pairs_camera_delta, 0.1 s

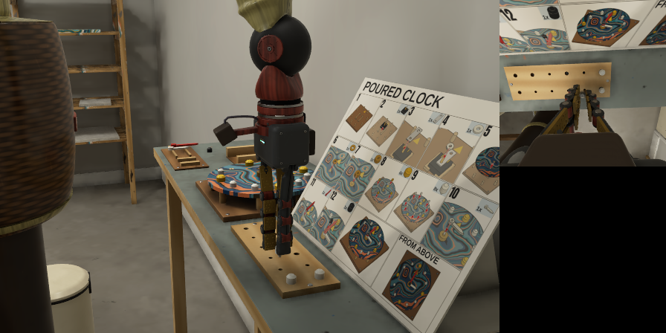R 45 107 772, 2 96 28, 31 26 -91, 11. Base. Camera 369, -1 -96 -27

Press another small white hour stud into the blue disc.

position x=-6 y=-33 z=+23 rotation rx=+0.1 ry=-0.1 rz=+0.3 grip=-11 | base forward=+0 left=+0 turn_left=+0.0
